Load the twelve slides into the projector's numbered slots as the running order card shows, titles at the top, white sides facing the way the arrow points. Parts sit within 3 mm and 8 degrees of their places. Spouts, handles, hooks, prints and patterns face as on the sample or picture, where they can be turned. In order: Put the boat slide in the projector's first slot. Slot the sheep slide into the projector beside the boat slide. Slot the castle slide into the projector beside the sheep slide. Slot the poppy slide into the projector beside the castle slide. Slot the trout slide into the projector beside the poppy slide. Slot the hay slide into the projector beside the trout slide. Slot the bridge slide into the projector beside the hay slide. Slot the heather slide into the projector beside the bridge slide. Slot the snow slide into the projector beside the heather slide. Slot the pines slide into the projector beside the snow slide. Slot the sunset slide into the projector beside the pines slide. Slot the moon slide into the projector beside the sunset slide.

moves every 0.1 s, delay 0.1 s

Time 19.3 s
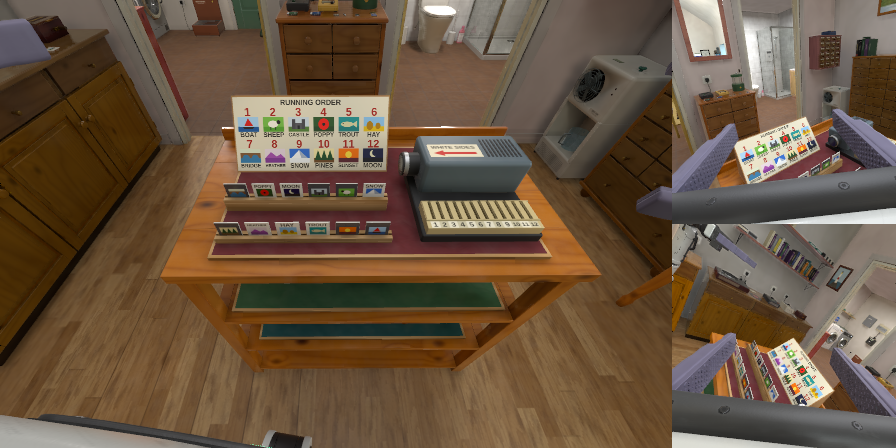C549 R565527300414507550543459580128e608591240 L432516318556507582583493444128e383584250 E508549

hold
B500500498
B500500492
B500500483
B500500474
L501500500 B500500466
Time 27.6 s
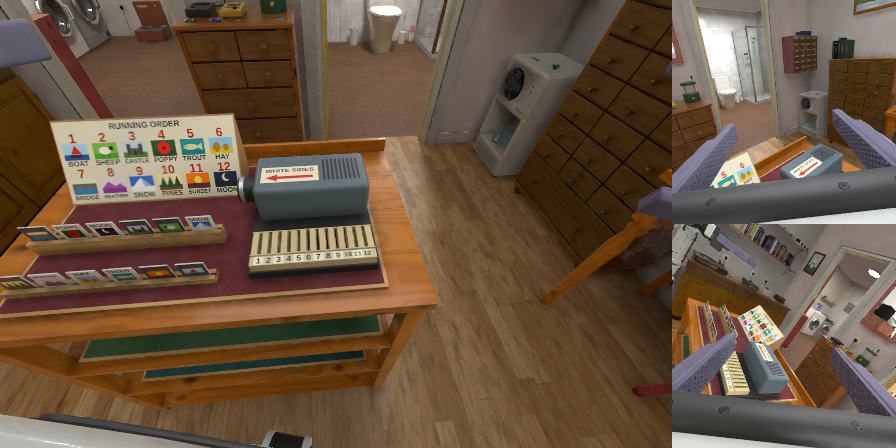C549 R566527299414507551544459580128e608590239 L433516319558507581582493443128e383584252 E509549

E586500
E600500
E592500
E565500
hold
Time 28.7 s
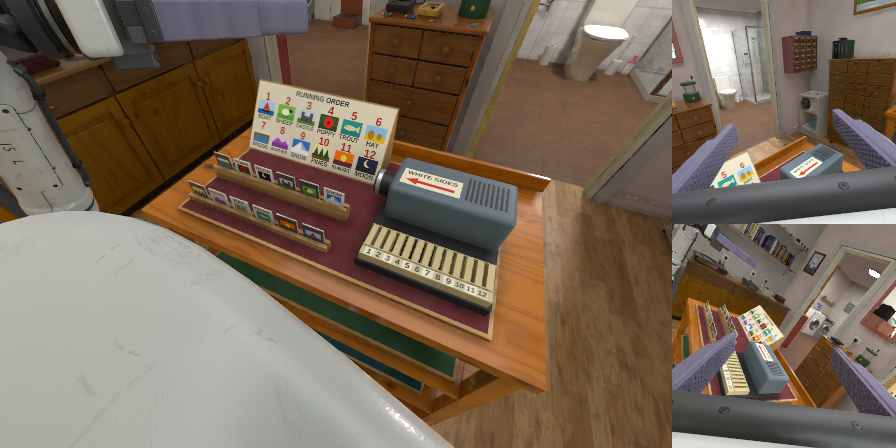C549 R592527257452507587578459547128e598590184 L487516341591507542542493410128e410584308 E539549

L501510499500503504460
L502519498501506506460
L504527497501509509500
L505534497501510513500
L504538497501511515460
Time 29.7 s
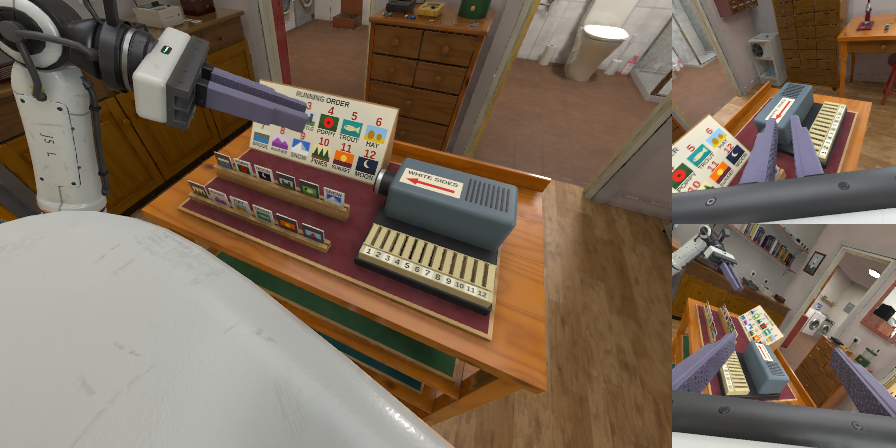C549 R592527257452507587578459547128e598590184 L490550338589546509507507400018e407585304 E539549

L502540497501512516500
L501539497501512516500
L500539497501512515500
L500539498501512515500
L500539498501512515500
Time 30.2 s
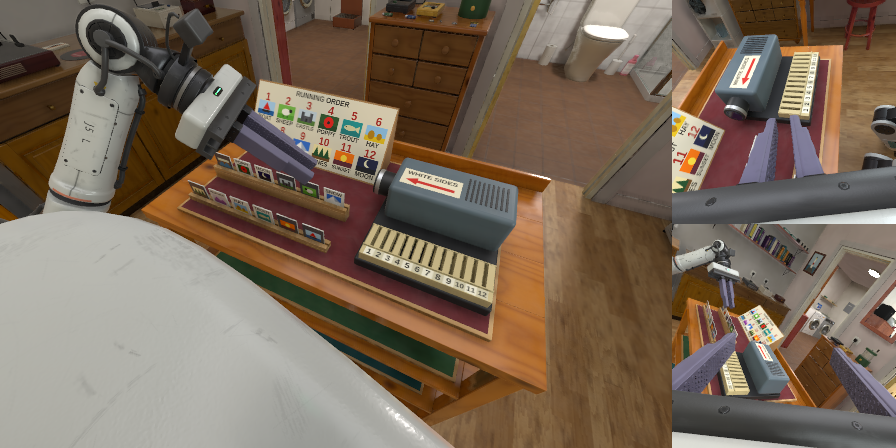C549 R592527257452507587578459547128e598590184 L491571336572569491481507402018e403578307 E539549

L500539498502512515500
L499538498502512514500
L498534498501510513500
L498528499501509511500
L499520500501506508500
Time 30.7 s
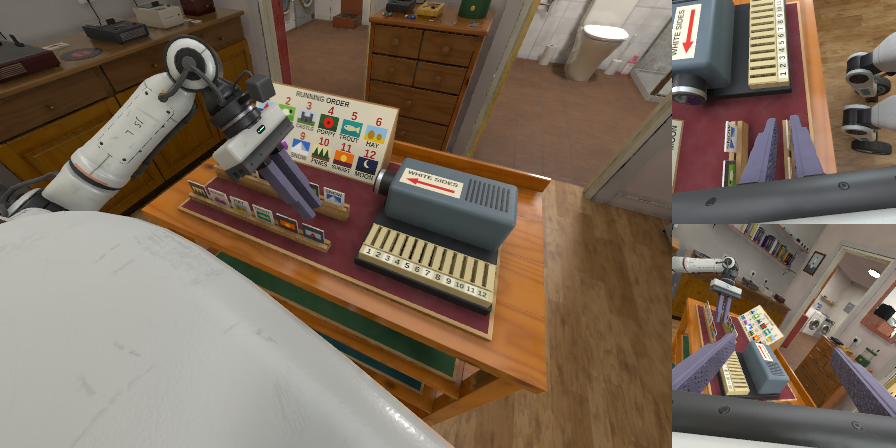C549 R592527257452507587578459547128e598590184 L490591335549585480459502409018e401569313 E539549

L499512500500503505500
L499505499500502502500
hold
L500500500
hold
L500501500
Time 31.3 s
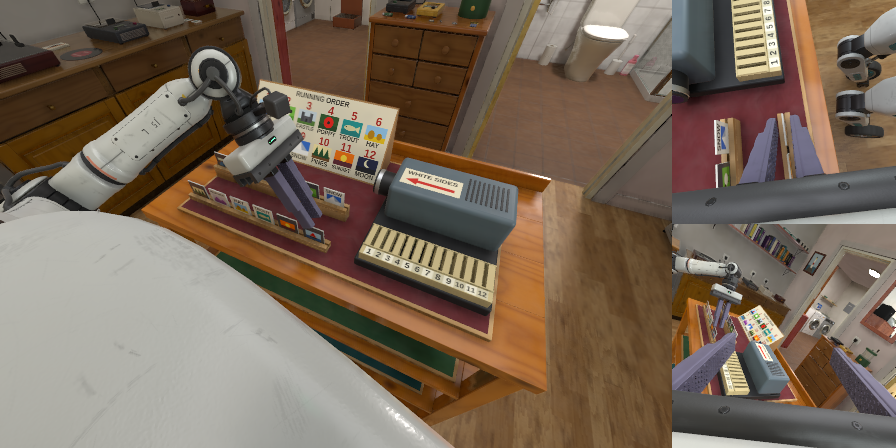C549 R592527257452507587578459547128e598590184 L490594335544587478456500410018e402568315 E539549

L501506500
L502513501
L501516501
L500516501500500500482
L500511500
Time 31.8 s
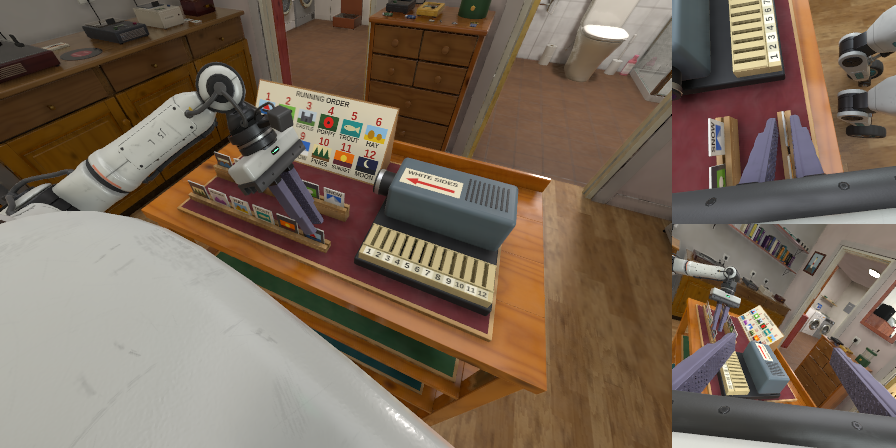C549 R592527257452507587578459547128e598590184 L490600335544587478456500410018e402570313 E539549

L500507500
hold
hold
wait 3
L500494500
L500484500500499500500
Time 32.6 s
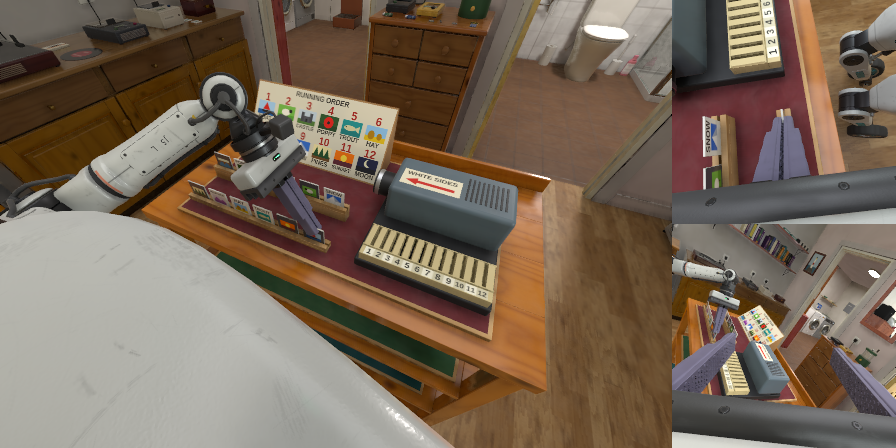C549 R592527257452507587578459547128e598591184 L490602335544587478456500410001e402571313 E539549

L500471500501496500500e502492507
L500464500500492500500
L502466500500486500500
L505472500500482500500
L509482500500481500500
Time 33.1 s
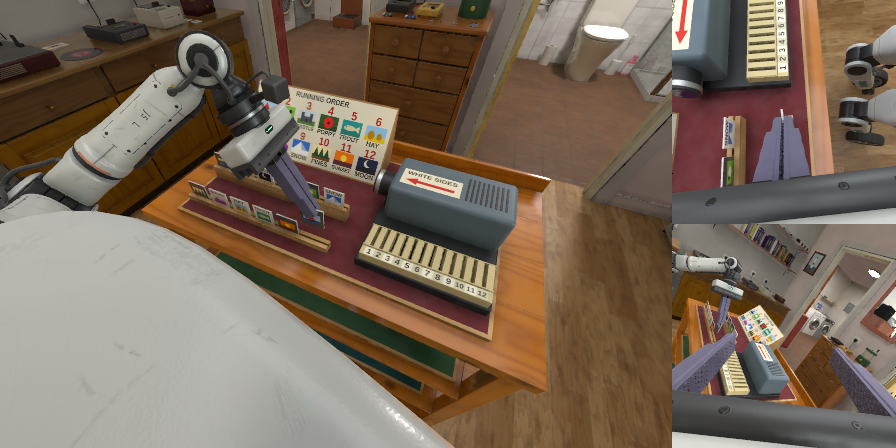C549 R592527257452507587578459547128e598591184 L491586335547587486471500404001e401565316 E539549

L512490500499481500500
L515496499499481500500
L516499499500481499500
L517500499500481499500e507498507
L517500499500481500500e513498512
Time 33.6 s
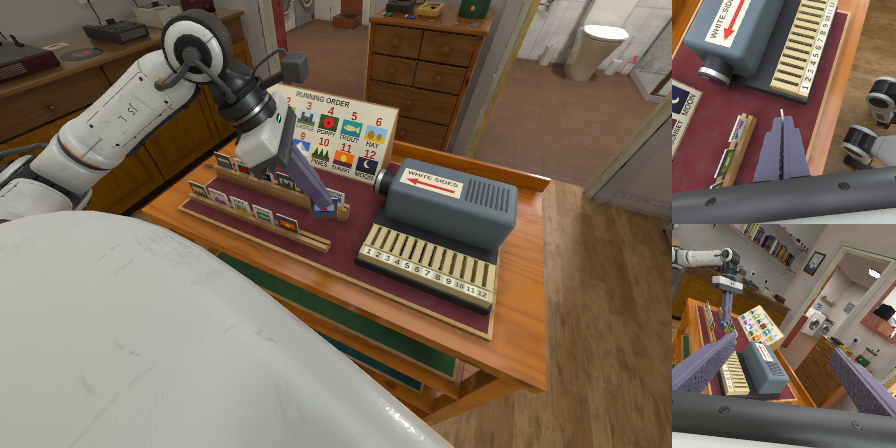C549 R592527257452507587578459547128e598591184 L498582335549587504507500400001e403561319 E539549

L518500499500480500500
L518500498500480499500
L517500498499481499500
L517500499499481500500e532506517
L517501499499481500500e532499517
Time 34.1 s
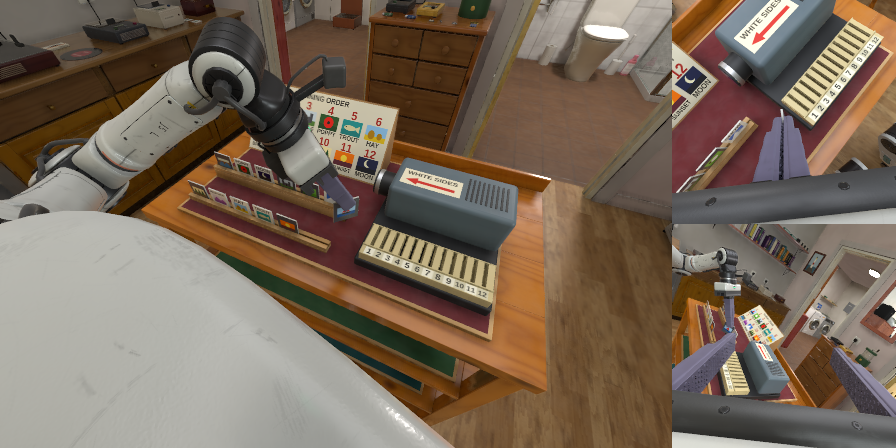C549 R592526257452507587578459547128e598590184 L508582334544587521543500410001e417563328 E539549

L517500498500481500500e532492518
L516500498500481500500e533490517
L516500498500480500500e535490516
L515502498500480500500e536490513
L513504499500481500500e533489510
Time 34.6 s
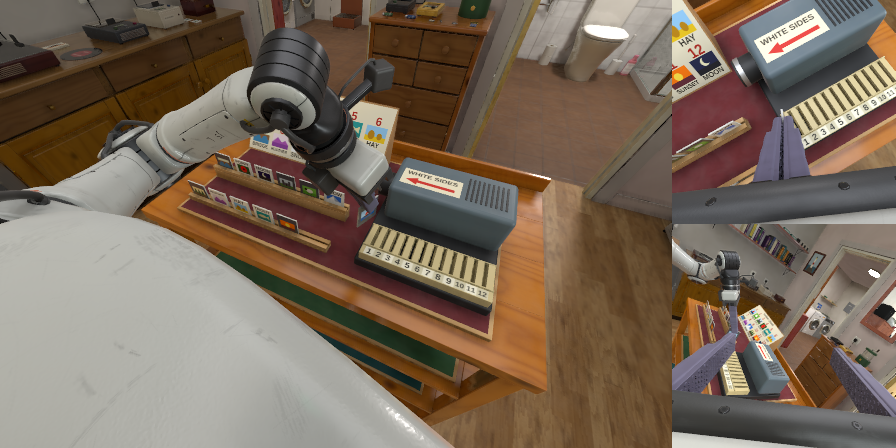C549 R592526257452507587578459547128e598590184 L517582333533587536573500432001e436558336 E539549

L509510499499482500500e524491507
L506516499499484500500e517495504
L503516500500489499500e509499501
L501513500500493499500e503500500
L500507500e500499500
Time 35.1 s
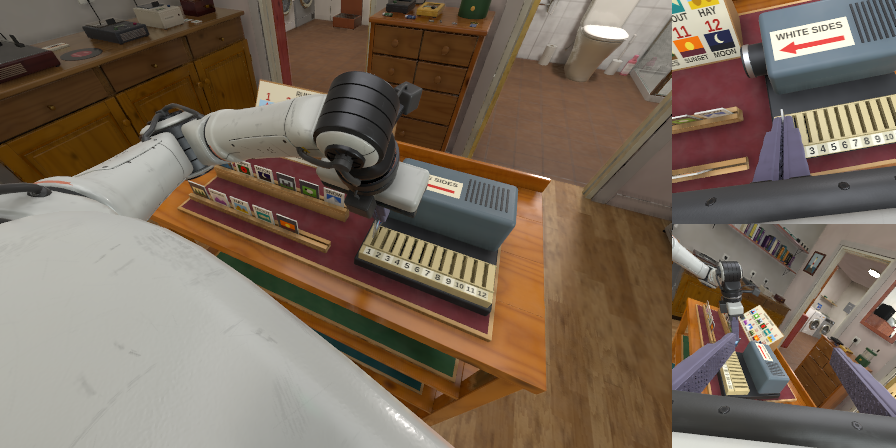C549 R592527257452507587578459547128e598590184 L521589333522587544589500455001e444556338 E539549

L500502500
hold
hold
L500503500
L500507500e498497500
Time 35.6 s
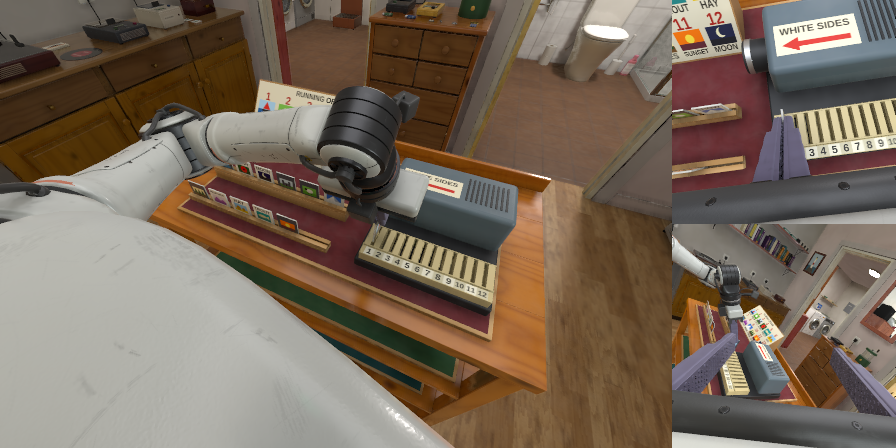C549 R592527257452507587578459547128e598590184 L521590333522587544590499456001e444556338 E539549

L499509500e497495500
L500509500e497496500
L500510500e496497500
L500510500e497497500
L500509500e498496500
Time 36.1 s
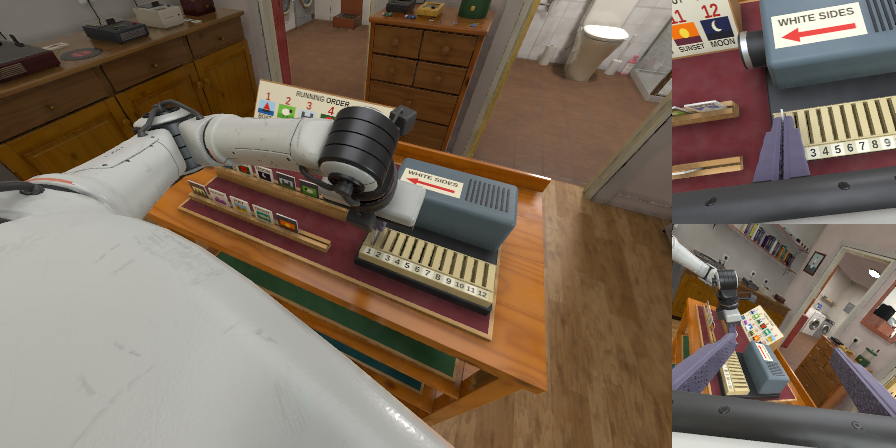C549 R592526257452507587578459547128e598590184 L521595333522587544590500456001e442554339 E539549

L500507500500500500510e499496500
L500504500500499500507e501498500
hold
hold
hold
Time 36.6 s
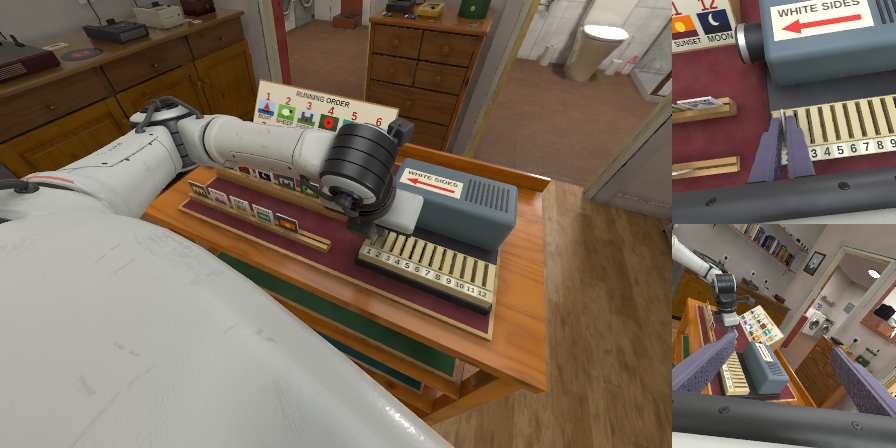C549 R592527257452507587578459547128e598591184 L521598333521587544590500457007e441553339 E539549

hold
hold
hold
hold
hold
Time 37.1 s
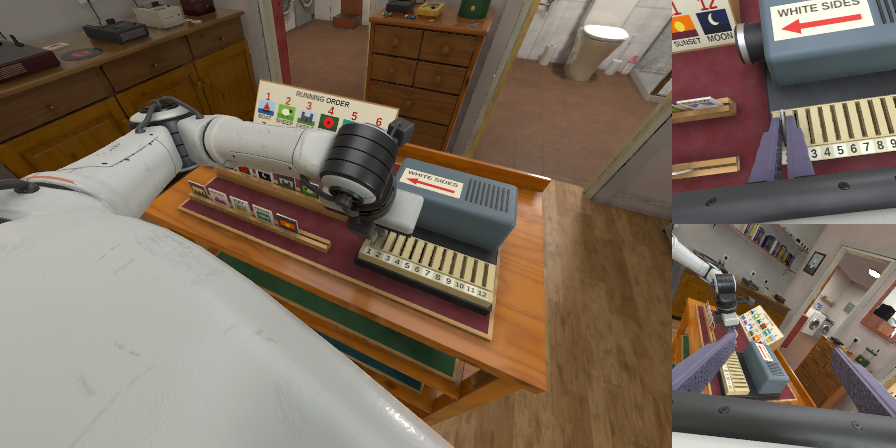C549 R592527257452507587578459547128e598590184 L521598333521587544590500457007e441553339 E539549

hold
hold
hold
L500491500
L500483500500501500500
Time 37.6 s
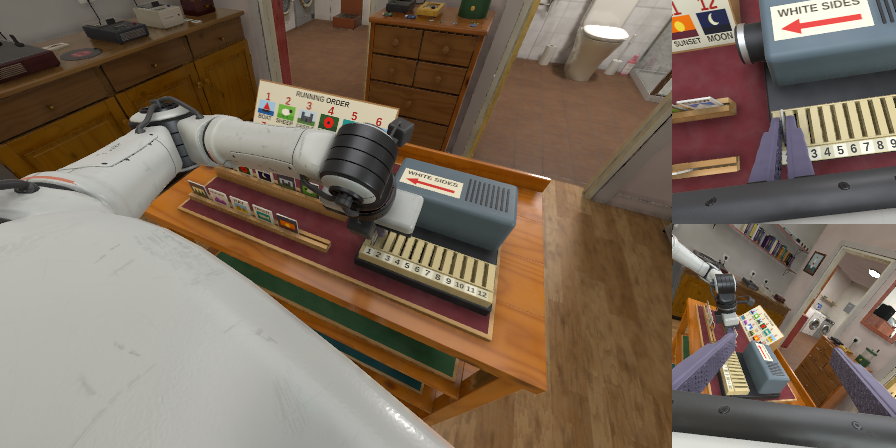C549 R592527257452507587578459547128e598590184 L520597333521587544590500457007e442553339 E539549

L500479500500503500500
L498479501500506500511e493483502
L496484504500511500500e480483500
L493491507500516500500
L489497511500519500500
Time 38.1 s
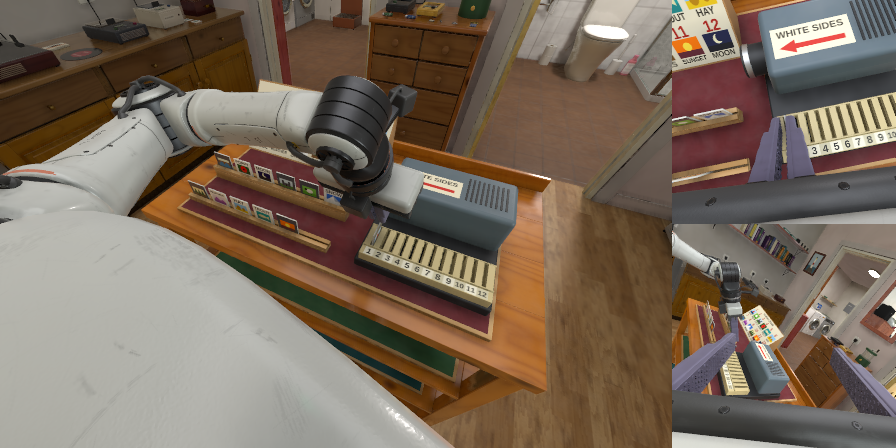C549 R592526257452507587578459547128e598590184 L519587334527587541584500445007e434546339 E539549

L485499513500519500500
L484500515500519500500
L484500516500520500500
L483500515500520501500
L483499515500519500500
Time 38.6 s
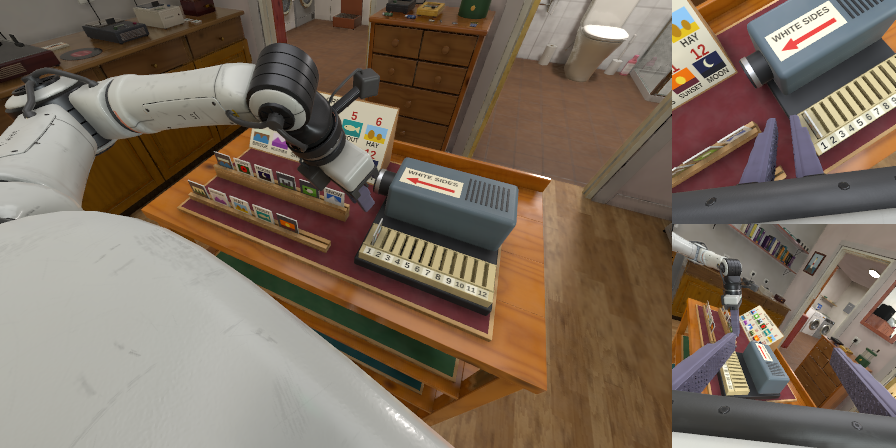C549 R592526257452507587578459547128e598590184 L511587342539587528558500419018e409541330 E539549

L483500515500519500500
L483500516500520500500
L484500516500520500500
L483500515501520501500
L483500515501520501500
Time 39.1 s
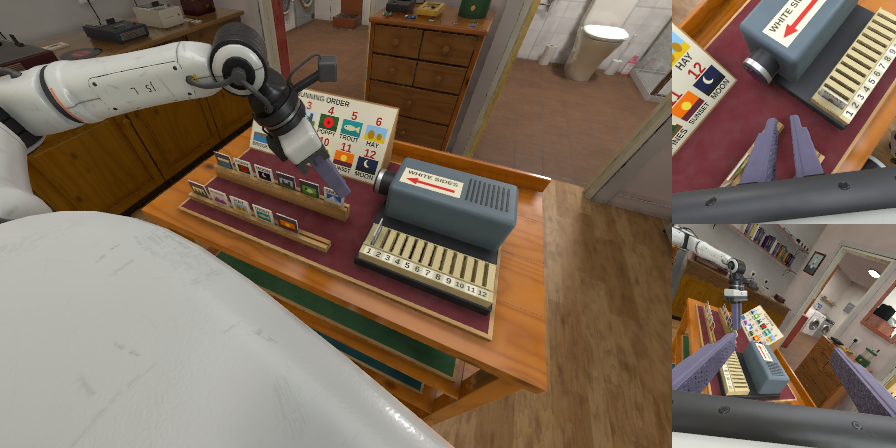C549 R592526257452507587578459547128e598590184 L502587350547588512525500403018e398537322 E539549

L483500515500520500500
L483502515500520500500
L483503515501520501500
L484504514501520501500
L485505513501519501500
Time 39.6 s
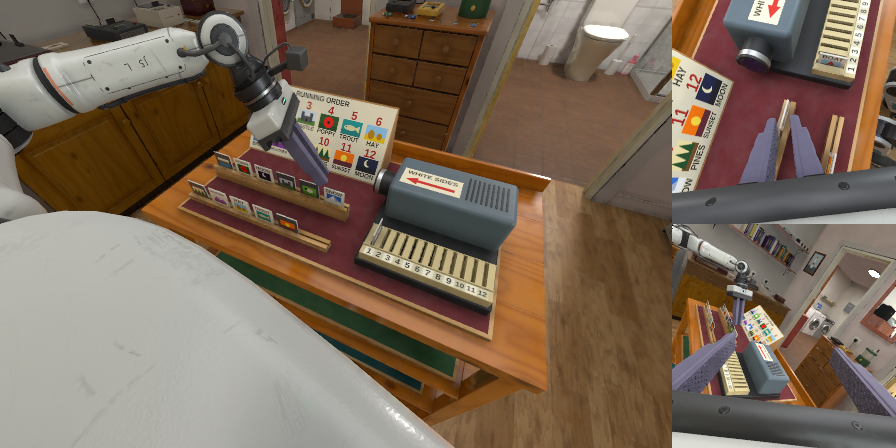C549 R592526257452507587578459547128e598590184 L493587359547588494488500401018e399537322 E539549

L488506510501519501500
L491506507501518500500
L494505505500513500500
L497503503500509501500
hold
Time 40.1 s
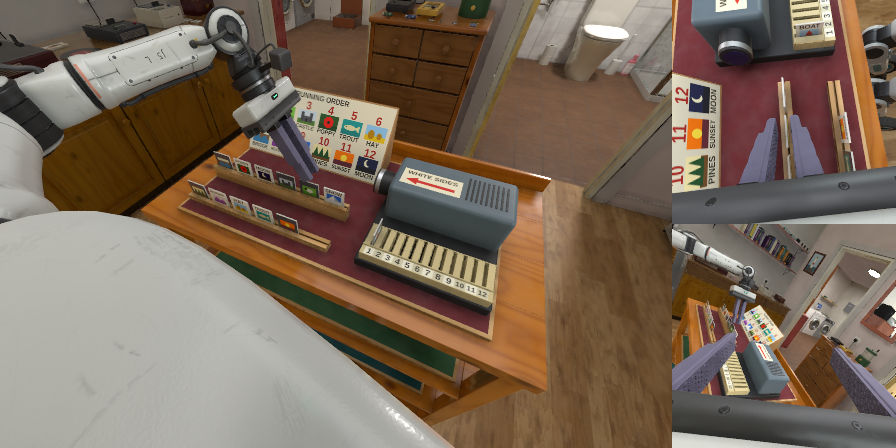C549 R592526257452507587578459547128e598590184 L487590363543588480458500409018e404540326 E539549

hold
hold
L499506500
L498512499
L498515499
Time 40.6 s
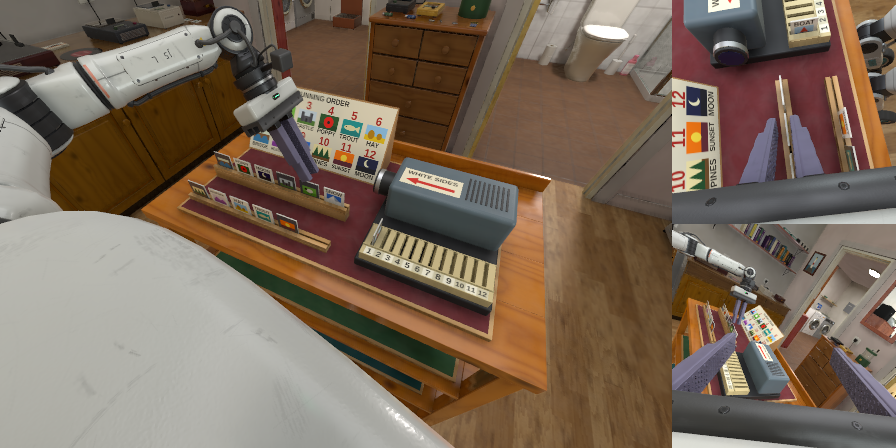C549 R592526257452507587578459547128e598590184 L487592363542588479456500410018e404540326 E539549

L499514499500500500482
L500510500
L500506500
hold
hold
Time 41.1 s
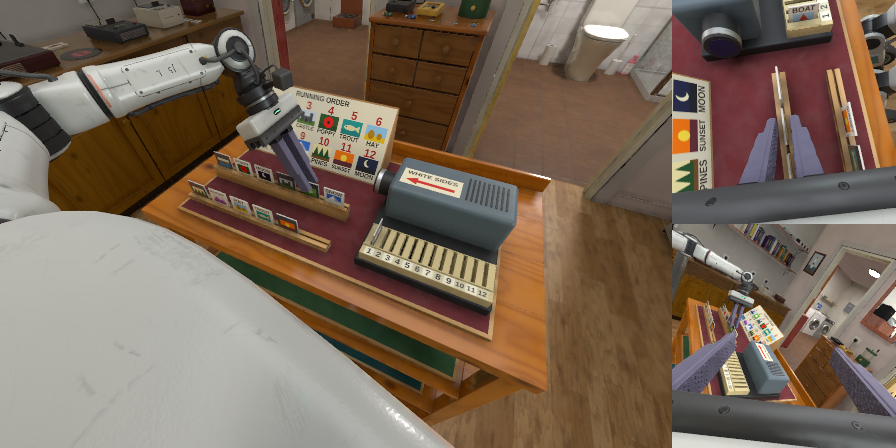C549 R592526257452507587578459547128e598590184 L487597363542588479456500410004e403541325 E539549

hold
hold
hold
L500492500
L500483500500499500500
L500474500500496500500
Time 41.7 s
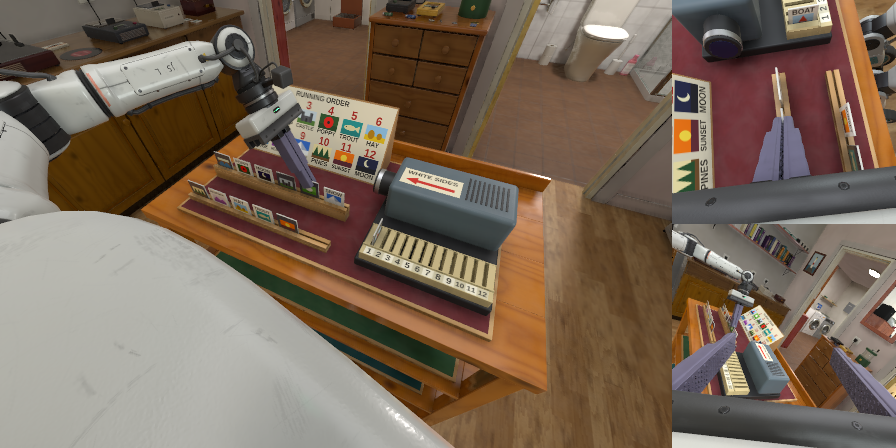C549 R592526257452507587578459547128e598590184 L487594363542588480457500410001e403541325 E539549

L501469499500492500500
L504473498500486500500
L506481495500483500500
L511489491500481500500
L516495487499481499500
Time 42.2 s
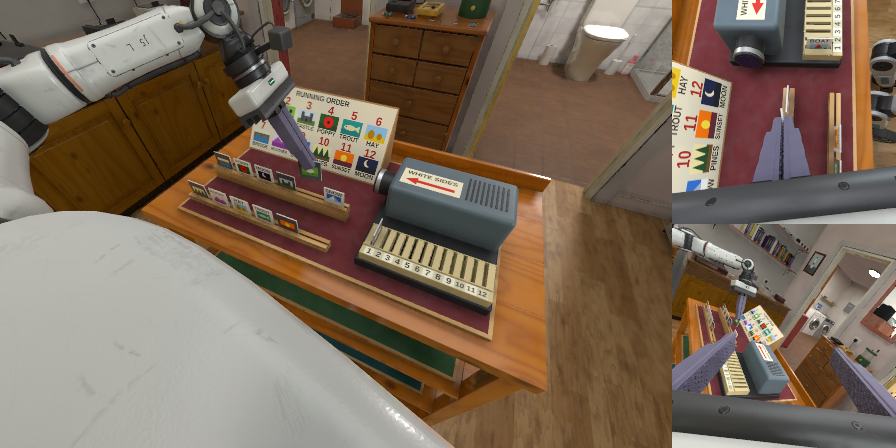C549 R592526257452507587578459547128e598590184 L490582361546588492482501402001e399537322 E539549

L520499484499481499500
L521500483500480500500
L521500483500480500500
L521500483499481499500
L521500482499481499500e510500509
